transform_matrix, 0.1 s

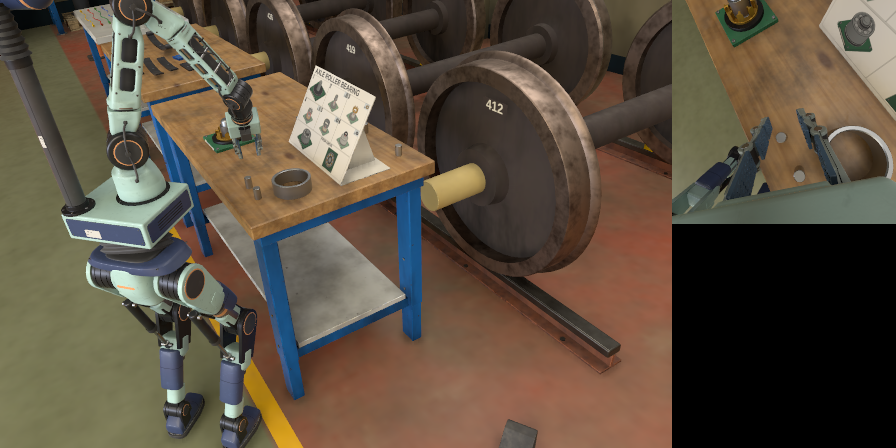R 374 -157 975, 45 27 -85, 53 -85 1, 46. Base. Camera -1047 -1024 1730, 77 32 -55, 33 -94 -9
matrix: 0.717 0.530 0.452 0.374 0.454 -0.848 0.275 -0.157 0.529 0.008 -0.849 0.975; gripper: 0.046
base: 0.000 0.000 0.000

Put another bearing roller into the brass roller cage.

matrix: 0.692 0.597 0.406 0.344 0.514 -0.802 0.304 -0.159 0.507 -0.001 -0.862 0.968
